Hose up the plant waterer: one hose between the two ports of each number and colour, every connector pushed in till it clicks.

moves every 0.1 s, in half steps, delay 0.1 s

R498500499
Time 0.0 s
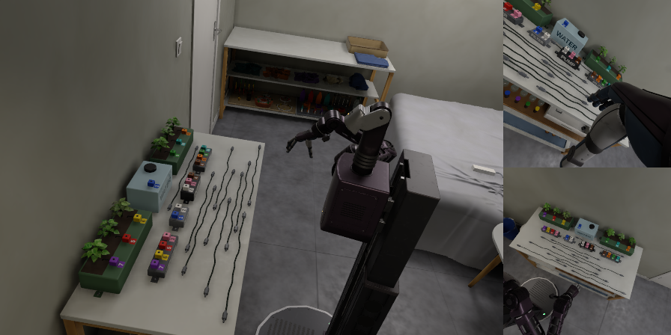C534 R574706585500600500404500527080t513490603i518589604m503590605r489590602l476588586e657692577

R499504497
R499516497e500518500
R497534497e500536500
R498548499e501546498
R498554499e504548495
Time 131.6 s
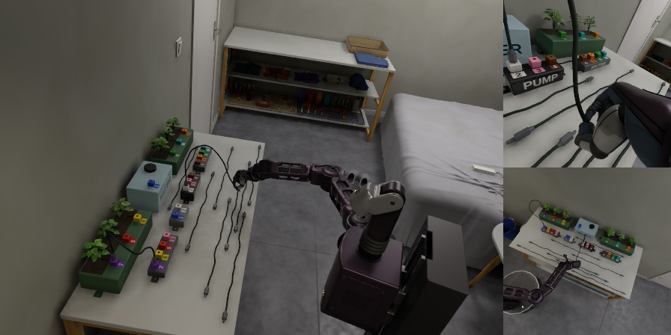C534 R510750571461591486465500594000t515528591i516543591m505538553r491536547l482535543e600701536

R435478468490496526500
R419476460487496534500
R410472456486496537500
R406472455485496539500
R406470455485496539500
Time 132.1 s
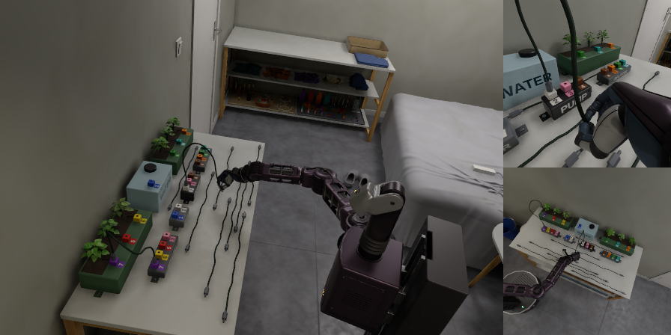C534 R490744562440576475462500593000t515528591i516543591m505538553r491536547l482535543e592704534

R408474454485496539500
R408480456486496535500
R410492456488498530500e426520465
R421508461493498519500
R441518471
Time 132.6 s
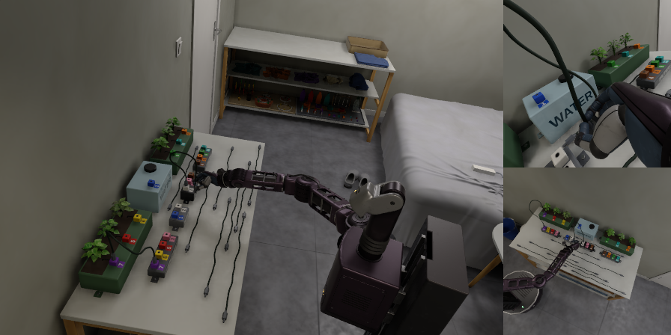C534 R466739551422551465459500591000t515528591i516543591m505538553r491536547l482535543e576710527

R462520481
R477512487
R490506494
hold
hold
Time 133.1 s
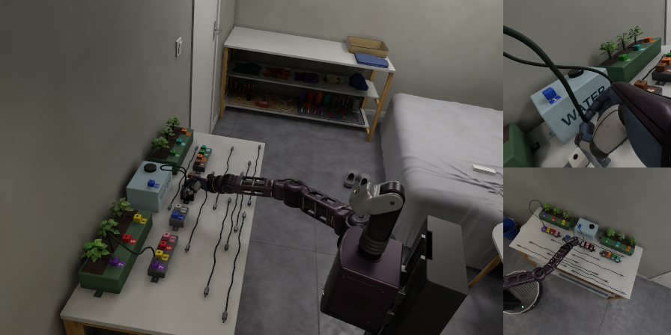C534 R458743548421550464459500591000t515528591i516543591m505538553r491536547l482535543e566711521

hold
hold
hold
hold
hold
R493500480500502500500
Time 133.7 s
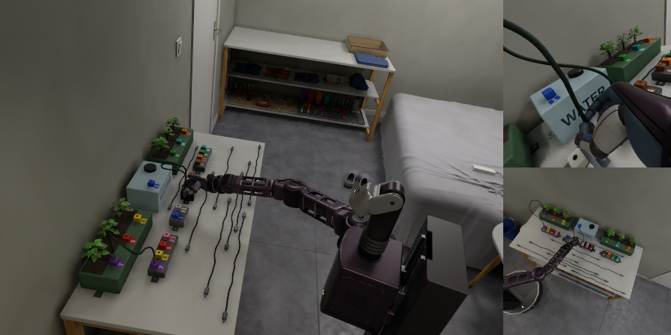C534 R458743548421550464459500591000t515528591i516543591m505538553r491536547l482535543e565711521

R484504464
R480506458
R482508463498500499500
R487506473
R492506482
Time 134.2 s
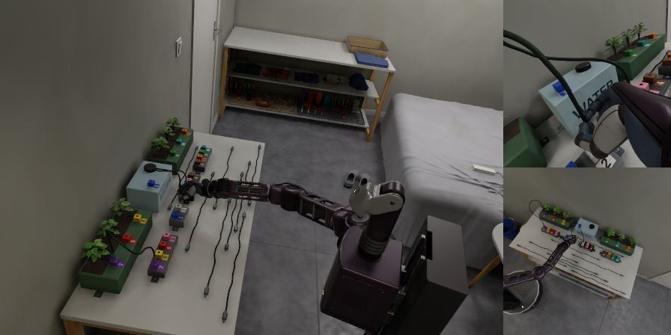C534 R454745541421550464459501591000t515528591i516543591m505538553r491536547l482535543e563714518

hold
R500500494
hold
hold
hold
hold
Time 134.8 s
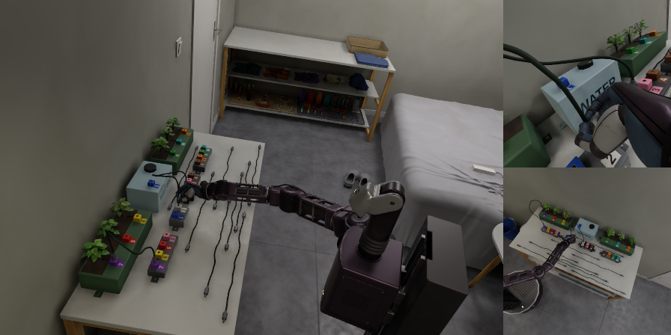C534 R453746539421550464460501591000t515528591i516543591m505538553r491536547l482535543e562715517

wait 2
R501502498499498502500
R501504498
R501506498
R501508496
R501512496
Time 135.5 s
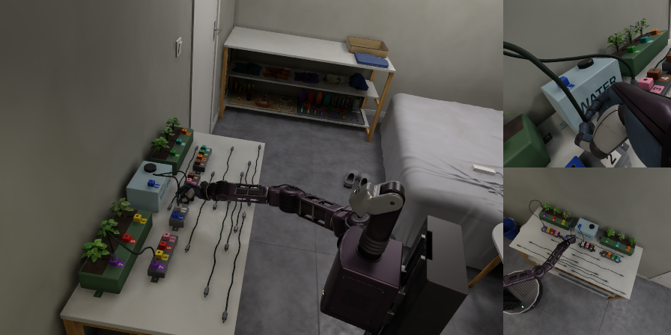C534 R453747539421549464459501591000t515528591i516543591m505538553r491536547l482535543e562716517

R501512496
R503514499
R503514499
hold
hold
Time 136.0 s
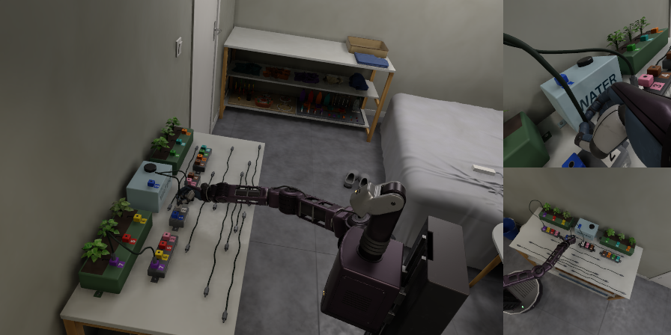C534 R453748539421549463459501591000t515528590i516542591m505538553r491536547l482535543e561717516

hold
hold
hold
hold
hold
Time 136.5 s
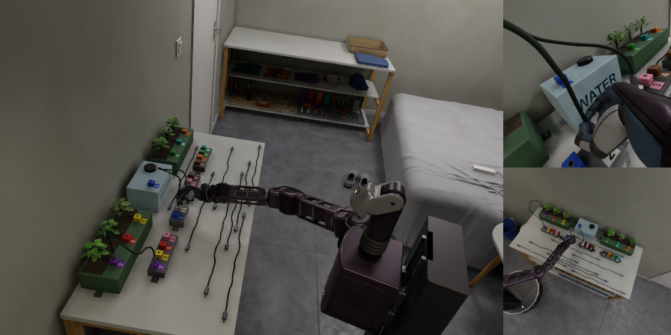C534 R453748539421549463459501591000t515528590i516542591m505538553r491536547l482535543e561717516

hold
R498512499
R496516499
R496520499
R498522499
R498524499
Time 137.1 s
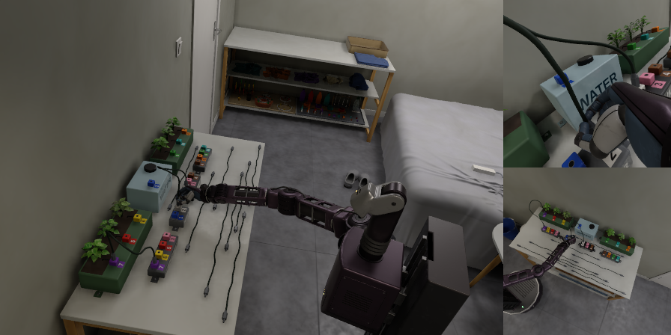C534 R453749539420548463459501591000t515528590i516542591m505538553r491536547l482535543e560717515

R500526500
R500526500
R500528500
hold
hold
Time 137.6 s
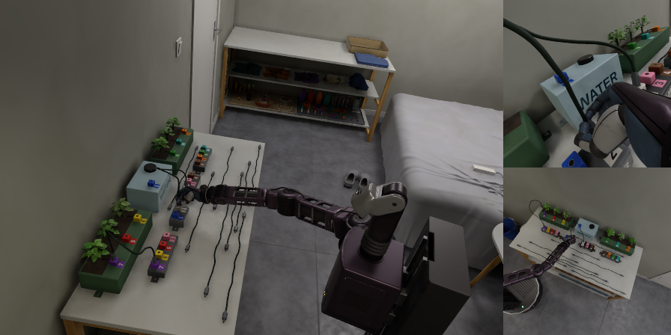C534 R453750539420548464459501591000t516528589i516542590m505538553r491536547l482535543e559717514

hold
hold
hold
hold
hold
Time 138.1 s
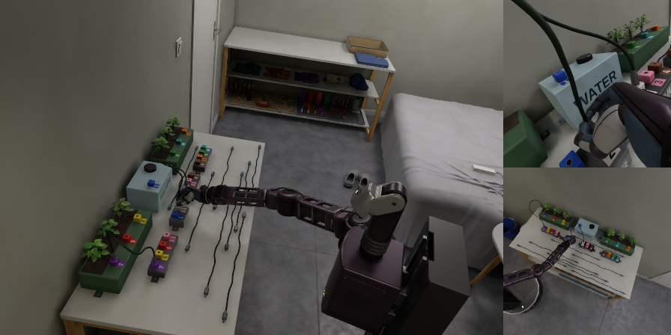C534 R453751539420548464459501591000t516528589i516542590m505538552r491536547l482535543e559717514

hold
hold
hold
hold
hold
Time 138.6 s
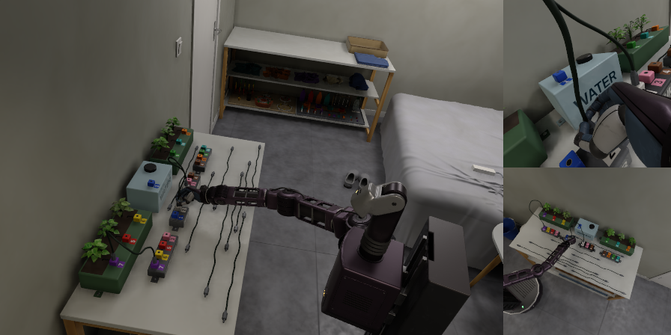C534 R453751539420548464459501591000t516528589i516542590m505538553r491536547l482535543e559717514

hold
hold
hold
hold
hold
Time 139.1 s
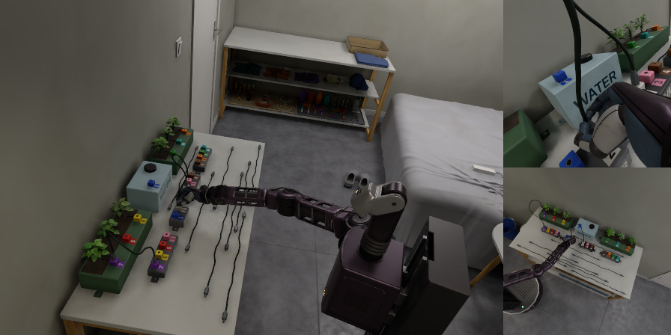C534 R453751539420548464459501591000t516528589i516542590m505538552r491536547l482535543e559717514

hold
R501510498
R503502499
R503498499
R503496499
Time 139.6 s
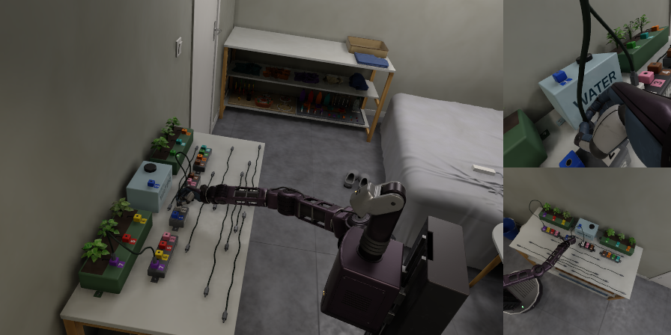C534 R453750539421549464459501591000t516528590i516542590m505538552r491536547l482535543e560717515

R503496497
hold
hold
hold
hold
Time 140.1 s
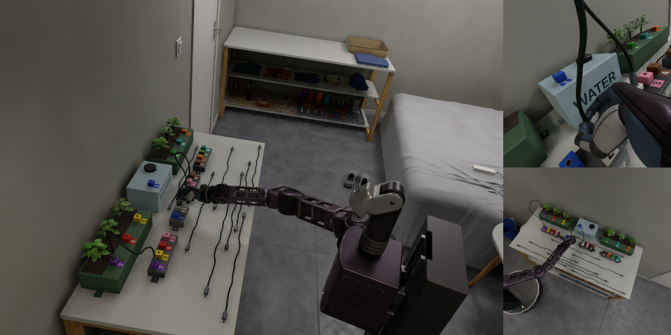C534 R453750539421549464459501591000t515528590i516542591m505538553r491536547l482535543e561717515

hold
hold
hold
hold
hold
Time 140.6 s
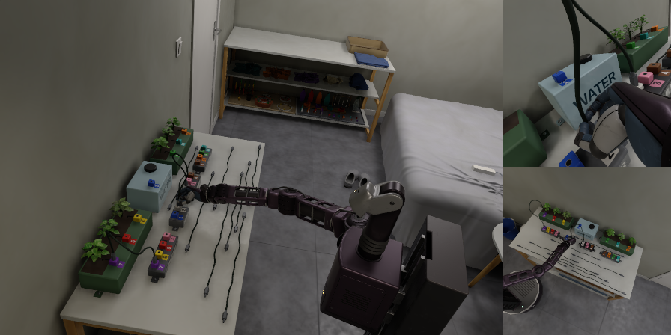C534 R453750539421549464459501591000t515528590i516542591m505538553r491536547l482535543e561717516

hold
hold
hold
hold
hold
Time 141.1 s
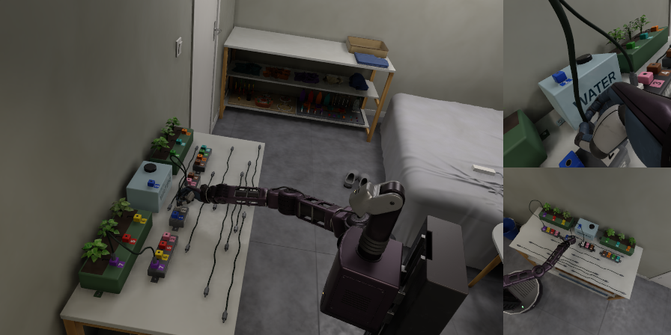C534 R453750539421549464459501591000t515528590i516542591m505538553r491536547l482535543e561717515

hold
hold
hold
hold
hold
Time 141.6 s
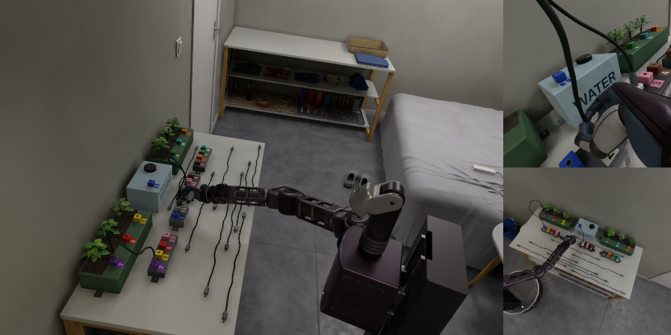C534 R453750539421549464459501591000t515528590i516542591m505538552r491536547l482535543e561717515

hold
hold
hold
hold
hold
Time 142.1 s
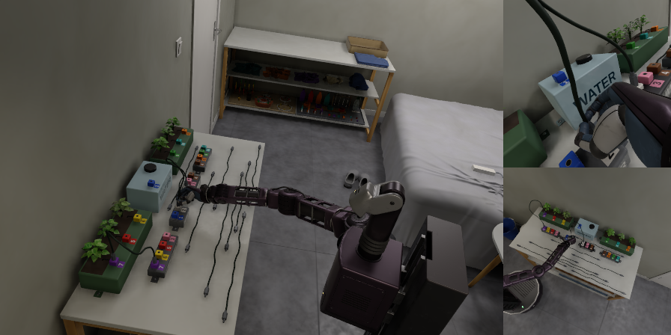C534 R453750539421549464459501591000t515528590i516542591m505538553r491536547l482535543e561717515

hold
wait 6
Rt501512494i502491493m500500502r500500501l500499501
Rt499501499i499505499m500499506r500499503l501498504
Rt499491501i498516501m500499505r500499505l500499504
Rt499489502i498518501m500499507r500499504l500499503
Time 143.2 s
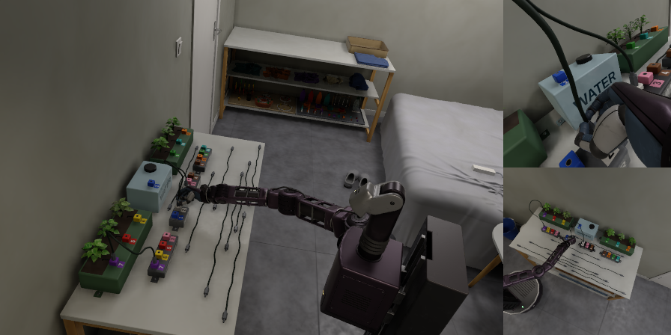C534 R453750539421549464459501591000t515528590i516545591m505537556r492535549l482534545e561717515

Rt499488502i498515501
R501498498t499495500i499506500m500500504r500500502l500500501
Rt500499499l501500501
Rr500500502
R511494500t500501499l500500501
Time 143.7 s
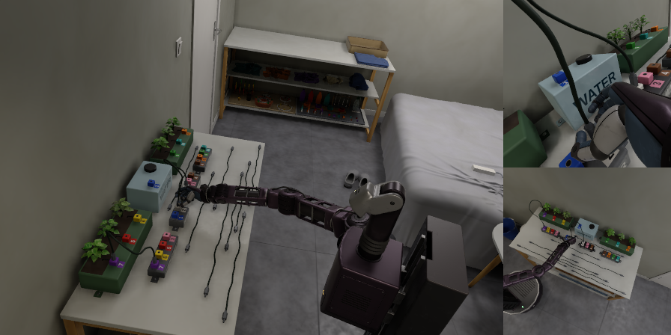C534 R453750539421549464459501591019t514517591i514561592m505537562r492535553l482534548e561717515

R521490506r500500502l500500501
R535482514l500500501
R543474517
R553458518r500499501l500500501
R562444517501500498500e569474548
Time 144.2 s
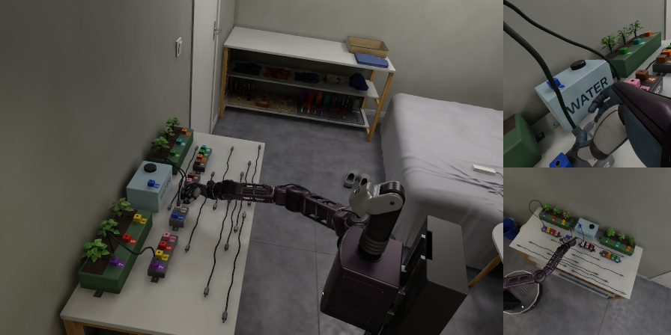C534 R460746543421549464459501591018t514518590i514561592m505537562r492535555l482533549e568717521

R572434513503500493500e577462549
R578436504506500490500e577456545
R581440495508500486500
R583442491509498482500
R575452490507498481500
